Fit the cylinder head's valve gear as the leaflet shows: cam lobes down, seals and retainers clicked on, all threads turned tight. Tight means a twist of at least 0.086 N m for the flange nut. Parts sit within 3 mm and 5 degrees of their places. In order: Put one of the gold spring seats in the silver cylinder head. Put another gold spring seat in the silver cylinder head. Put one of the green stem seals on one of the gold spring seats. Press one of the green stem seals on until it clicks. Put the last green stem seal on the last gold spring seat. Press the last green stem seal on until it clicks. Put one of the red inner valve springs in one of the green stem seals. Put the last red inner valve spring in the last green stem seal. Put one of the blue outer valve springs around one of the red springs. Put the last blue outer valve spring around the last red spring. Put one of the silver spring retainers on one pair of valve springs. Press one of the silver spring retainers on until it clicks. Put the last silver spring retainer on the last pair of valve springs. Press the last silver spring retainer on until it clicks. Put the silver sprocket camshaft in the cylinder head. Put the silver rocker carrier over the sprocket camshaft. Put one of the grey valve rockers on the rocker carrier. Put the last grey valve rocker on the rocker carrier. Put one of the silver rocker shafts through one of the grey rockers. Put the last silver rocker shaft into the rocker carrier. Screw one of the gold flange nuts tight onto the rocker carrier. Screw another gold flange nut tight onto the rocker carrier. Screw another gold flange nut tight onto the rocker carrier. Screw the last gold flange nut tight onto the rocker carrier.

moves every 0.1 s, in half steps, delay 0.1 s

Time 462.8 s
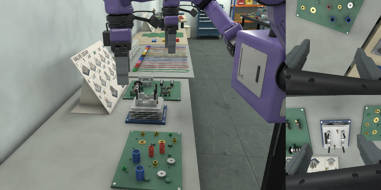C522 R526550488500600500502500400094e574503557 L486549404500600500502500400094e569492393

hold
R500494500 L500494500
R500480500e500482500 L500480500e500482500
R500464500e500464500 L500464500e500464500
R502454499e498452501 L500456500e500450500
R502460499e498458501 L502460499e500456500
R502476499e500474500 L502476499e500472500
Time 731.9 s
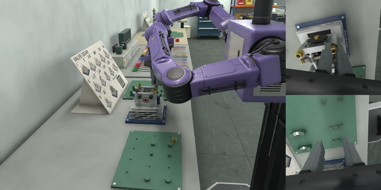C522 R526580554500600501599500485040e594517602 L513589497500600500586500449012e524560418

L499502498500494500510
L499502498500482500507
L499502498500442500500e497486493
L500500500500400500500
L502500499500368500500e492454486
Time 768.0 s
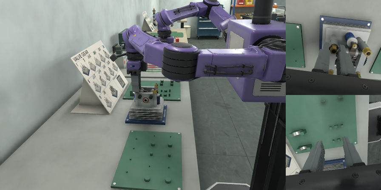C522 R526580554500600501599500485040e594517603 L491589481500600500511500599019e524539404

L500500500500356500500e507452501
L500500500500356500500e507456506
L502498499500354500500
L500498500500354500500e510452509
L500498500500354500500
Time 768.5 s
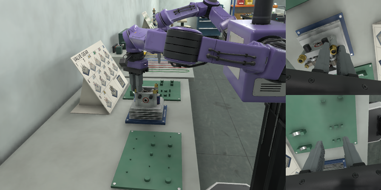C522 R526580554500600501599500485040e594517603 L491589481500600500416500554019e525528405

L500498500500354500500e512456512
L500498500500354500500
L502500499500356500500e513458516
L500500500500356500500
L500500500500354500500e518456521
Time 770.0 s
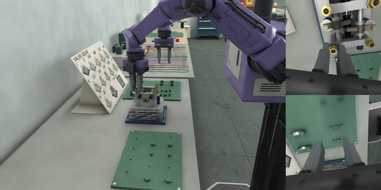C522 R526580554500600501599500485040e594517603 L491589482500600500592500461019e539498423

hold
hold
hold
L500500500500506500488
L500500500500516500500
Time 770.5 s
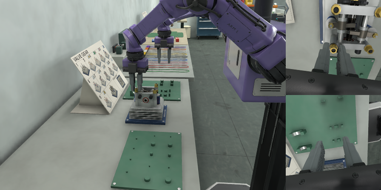C522 R526580554500600501599500485040e594517603 L491589481500600500596500473019e541497424

L500500500500558500500
L500500500500602500500e477524466
L500500500500632500500
L502500499500642500495e467540453
L502500499500644500500
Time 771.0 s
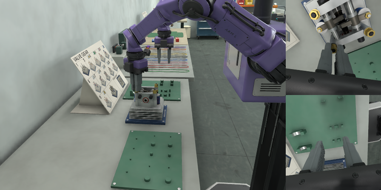C522 R526580554500600501599500485040e594517603 L491589481500600500563500422012e537500420

L502500499500646500500e469548459
L502500499500646500500
L502500499500646500500e473550466
L502500499500644500500
L502500499499644498500e478550474
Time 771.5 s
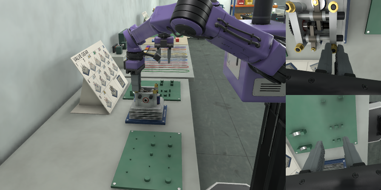C522 R526580554500600500599500485040e594517603 L491589482499600500457500410012e531510411

L501500497499644498500
L501500497499646498500e482552479
L501500497500646500500
L501500497500646500500e485552485
L501500497500646500500
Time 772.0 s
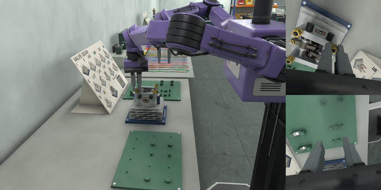C522 R526580554500600500599500485040e594517603 L491589482500600500400500498012e527521407

L501500497500646500500e489550489
L499502498500646500500
L499502498500644500500e491548495
L499502498500644500500
L499502498500646500500e494550496
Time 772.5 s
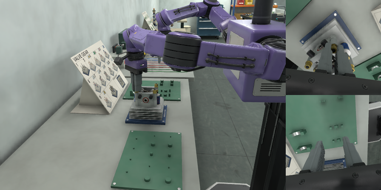C522 R526580554500600501599500485040e594517603 L491589482500600500454500589012e524531404

L499502498500646500500
L499502498500646500500e497550497
L499502498500646500500
L499502498500646500500e498548505
L499502498500646500500
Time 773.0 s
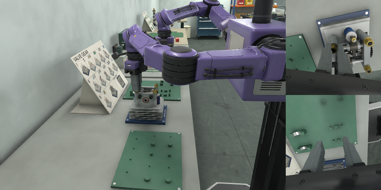C522 R526580554500600501599500485040e594516603 L491589481500600500560500580012e523541404

L500502500500646500500e501554508
L500502500500646500500
L500502500500636500500e503548512
L500502500500596500500
hold
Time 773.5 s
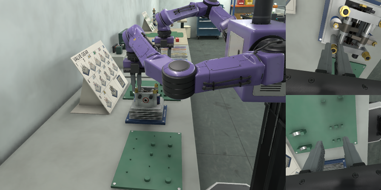C522 R526580554500600501599500485040e594517603 L491589481500600500599500486012e524552406

L500500500500516500500
hold
hold
L500500500500494500510
L500500500500482500507
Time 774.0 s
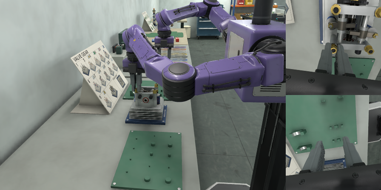C522 R526580554500600501599500485040e594517603 L491589481500600500596500473012e524554406

L500500500500442500500
L500500500500400500500e499472492
L500500500500368500500
L502500499500358500500e499460492
L500500500500354500500
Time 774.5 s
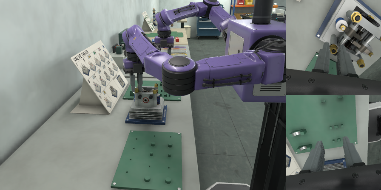C522 R526580554500600501599500485040e594517603 L491589481500600500594500534019e523549405

L500500500500354500500e501456493
L500498500501354502500
L500498500500354500500e503458497
L500498500500356500500
L500500500500356500500e505454502
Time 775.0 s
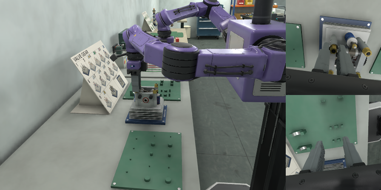C522 R526580554500600501599500485040e594517603 L491589481500600500511500599019e524539404

L500500500500354500500e507452501
L502500499500354500500e508454503
L502498499500354500500e509454505
L500498500500354500500
L500498500500354500500e510456509
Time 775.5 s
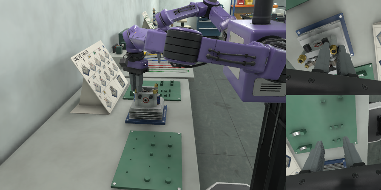C522 R526580554500600501599500485040e594517603 L491590481500600500416500554019e525529405

L499500498500354500500
L500500500500356500500e514456512
L500500500500356500500
L500498500500354500500e517454519
L500498500500354500500
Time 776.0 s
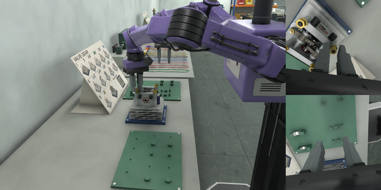C522 R526580554500600501599500485040e594517603 L491590481500600500415500448019e528518408

L500500500500354500500e520456522
L500500500500356500500
L500500500500354500500e523456529
L500498500500354500500
L500498500500354500500e527458534
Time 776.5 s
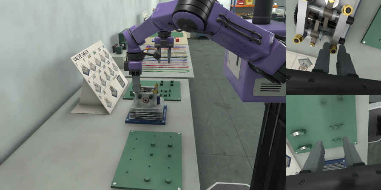C522 R526580554500600501599500485040e594517603 L491590482500600500509500400019e532508414

L499498498500356500500
L499500498500356500500
L499500498501362502500e531466541
L500500500501404502500
L500498500500452500500
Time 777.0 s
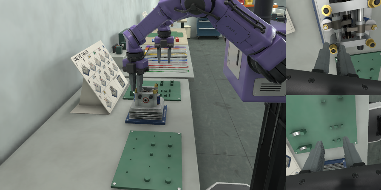C522 R526580554500600501599500485040e594517603 L491589481500600500592500461019e539499423

L500500500500486500500
hold
hold
L502500499500506500488
L502500499500518500500
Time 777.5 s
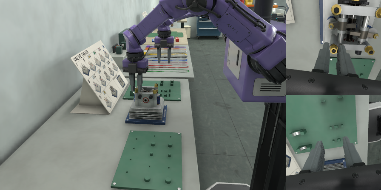C522 R526580554500600501599500485040e594517603 L491589481500600500596500473019e540497424

L502500499500558500500
L500500500500602500500e477524466
L500500500500632500500
L500500500500642500495e466542456
L502500499500644500500
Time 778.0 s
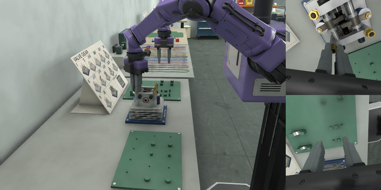C522 R526580554500600501599500485040e594517603 L491589481499600500562500422012e537501420

L502500499500644500500e469548459
L502500499499646498500
L502500499499646498500e473552468
L502500499500646500500
L502500499500644500500e478550474
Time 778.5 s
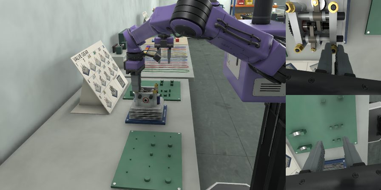C522 R526580554500600500599500485040e594517603 L491590482500600500458500409012e531510411

L501500497500644500500
L501500497500646500500e482552479
L501500497500646500500
L501500497500646500500e485552485
L501500497500646500500
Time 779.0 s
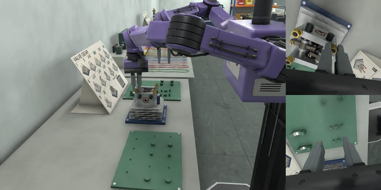C522 R526580554500600500599500485040e594517603 L491590482500600500400500498012e527521406

L499500498500646500500e488550492
L499500498500644500500
L499500498500644500500e491550495
L499500498500646500500
L499500498500646500500e494552496
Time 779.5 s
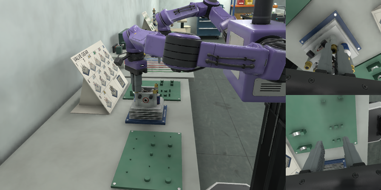C522 R526580554500600500599500485040e594517603 L491590482500600500454500589012e524532404

L499500498500646500500
L499500498500644500500e496546502
L499500498500646500500
L499500498500646500500e500548504
L499500498500646500500
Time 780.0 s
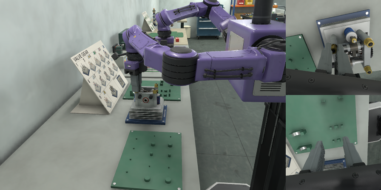C522 R526580554500600500599500485040e594517603 L491590482500600500560500580012e523542404

L499500498500646500500e501552508
L500500500500646500500
L500500500500638500500
L500500500502596499500
hold
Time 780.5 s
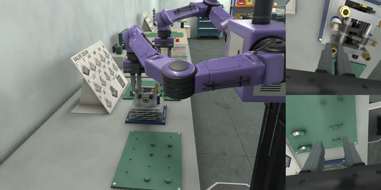C522 R526580554500600500599500485040e594517603 L491590481500600499599500485012e524552406

hold
hold
hold
L499500498500496500510
L499500498500484500507e500502500
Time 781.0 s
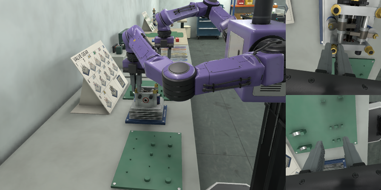C522 R526580554500600501599500485040e594517603 L491590481500600500596500473013e524553406

L500500500500442500500
L503500501500400500500e499474492
L500498500500368500500
L502500499500358500500e498454490
L500500500500354500500e499456492
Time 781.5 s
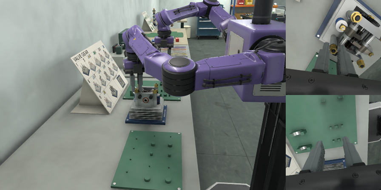C522 R526580554500600501599500485040e594517603 L491590481500600500594500534019e523549405

L500500500500354500500
L500498500500354500500e501456497
L500500500500354500500
L500498500500354500500e504458498
L500498500500354500500
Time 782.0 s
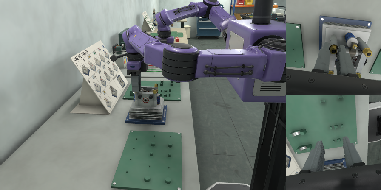C522 R526580554500600501599500485040e594517603 L491590481500600500511500599019e523539404

L500498500500356500500e505458502
L500500500500356500500
L500500500500354500500e509456505
L500500500500354500500
L502498499500354500500e510454509
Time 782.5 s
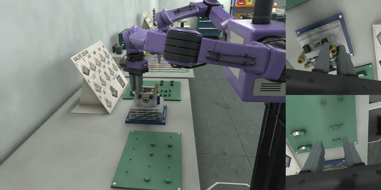C522 R526580554500600501599500485040e594517603 L491590482500600500416500554019e525529405

L500498500500354500500
L502498499500354500500e513454514
L500500500500356500500
L500500500500356500500e516456517
L500500500500354500500
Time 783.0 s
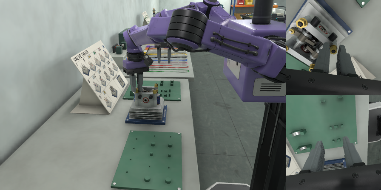C522 R526580554500600501599500485040e594517603 L491590482500600500415500448019e528518408

L500498500500354500500e520454522
L499498498500354500500
L499498498502354499500e522456527
L500500500502354499500
L500500500500356500500e528458536
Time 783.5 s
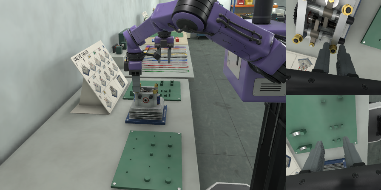C522 R526580554500600501599500485040e594517603 L491590481500600500510500400019e532508413

L500500500500356500500
L500498500500356500500e531462541
L500498500500362500500
L499498498500404500500
L499500498500450500500
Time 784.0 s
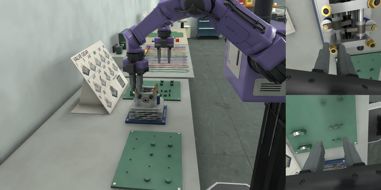C522 R526580554500600501599500485040e594517603 L491590482500600500592500461019e539499422

hold
hold
hold
L502500499500506500488
L502500499500518500500
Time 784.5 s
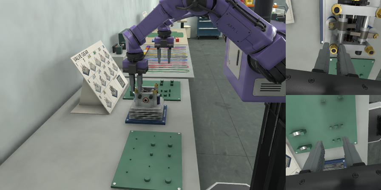C522 R526580554500600501599500485040e594517603 L491590481500600500596500474019e540497424

L500500500500560500500e484516477
L500500500500602500500
L500500500500632500495e468538455
L502500499500644500500
L502500499500646500500e468546455
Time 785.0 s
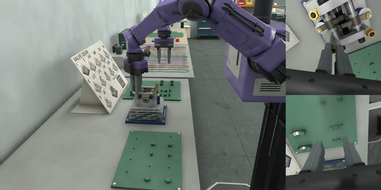C522 R526580554500600501599500485040e594517603 L491590481500600500563500422012e537501420

L502500499500646500500
L502500499500646500500e471550462
L502500499499646498500
L502500499499646498500e477552471
L502500499499646498500
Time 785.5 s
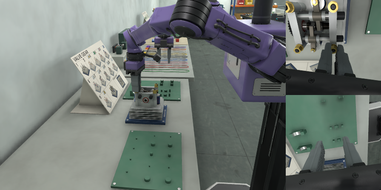C522 R526580554500600501599500485040e594517603 L491590482500600500457500410012e531511411

L501500497500646500500e481552475
L501500497500646500500
L501500497500646500500e485550480
L501500497499646498500
L501500497499648498500e488550488
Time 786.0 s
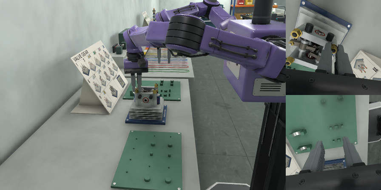C522 R526580554500600500599500485040e594517603 L491590482500600500400500499012e527522406

L501500497500648500500
L499500498500646500500e490554491
L499500498500646500500
L499500498500646500500e493552494
L499500498500646500500
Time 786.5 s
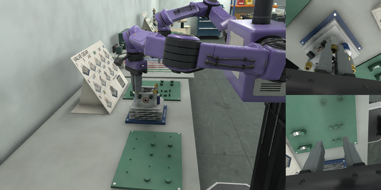C522 R526580554500600501599500485040e594517603 L491590482500600500456500590012e524533404

L499500498500646500500e497548497
L499500498500646500500
L499500498500646500500e496546502
L497500499500646500500
L497500499500648500500e500550506
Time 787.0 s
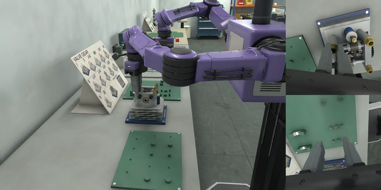C522 R526580554500600500599500485040e594517603 L491590481500600500562500579012e523542404

L498500501500644500500
L500500500500628500500e502546510
L500500500502608499500
L500500500502582499500
L500500500500558500500
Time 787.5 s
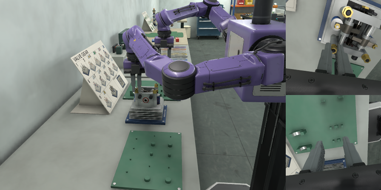C522 R526580554500600501599500485040e594517603 L491590481500600500600500493012e524552406

L500500500500532500500
L500500500500516500500
hold
hold
hold
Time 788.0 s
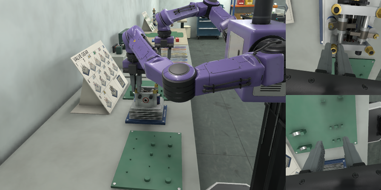C522 R526580554500600501599500485040e594517603 L491590481500600500596500474012e524554406

L500500500500502500510
hold
hold
L500500500500500500500
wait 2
L503468497
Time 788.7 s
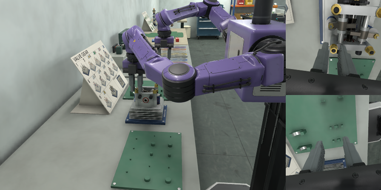C522 R526580554500600501599500485040e594517603 L491590481500600500596500473022e524554406

L507438491
L518418466e500446465
Re502498499 L533420438e508452438
L549438410e520464409
L558456391500500500538
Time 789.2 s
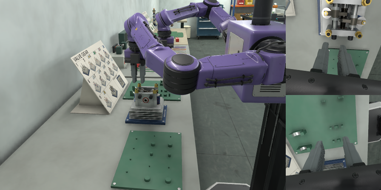C522 R526580554500600500599500485040e594518603 L495577475499600500596501473022e524546401

L566478379
L565490377
L560498390
L550500412
L531502446
